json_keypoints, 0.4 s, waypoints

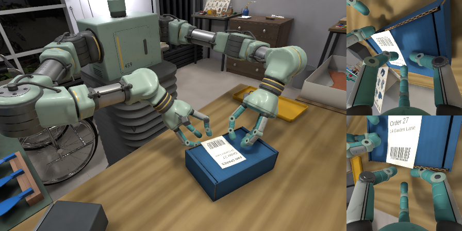R 501 -68 70, 51 43 -74, -57 -48 -67, 32, tips 0 -25 147, 18 12 146, -22 12 146. L 609 -21 92, -10 -57 -82, 16 80 -57, 27, tips 0 21 146, 19 -11 147, -19 -11 147. Base. Camera 806 -463 485, -61 56 -56, 70 71 -5
{"right": {"points": [439.9, -119.8, 159.0, 515.9, -55.2, 87.4, 486.3, -80.1, 52.4], "thumb": [0.0, -25.0, 146.7], "index": [18.4, 12.5, 146.1], "middle": [-21.6, 12.3, 146.4]}, "left": {"points": [620.4, 46.6, 190.8, 612.8, -2.3, 78.9, 605.2, -40.3, 106.0], "thumb": [0.0, 21.3, 145.6], "index": [19.1, -11.0, 147.0], "middle": [-18.6, -10.9, 146.7]}, "base": [0.0, 0.0, 0.000]}

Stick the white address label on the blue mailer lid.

{"right": {"points": [462.3, -145.1, 155.8, 541.2, -78.3, 89.0, 510.9, -103.9, 50.4], "thumb": [0.0, -25.4, 146.7], "index": [23.7, 12.6, 147.2], "middle": [-21.4, 12.9, 146.4]}, "left": {"points": [620.0, 46.3, 183.3, 612.1, 2.2, 68.3, 603.2, -44.6, 101.4], "thumb": [0.0, 37.0, 150.7], "index": [19.7, -11.3, 147.2], "middle": [-18.7, -11.4, 146.8]}}
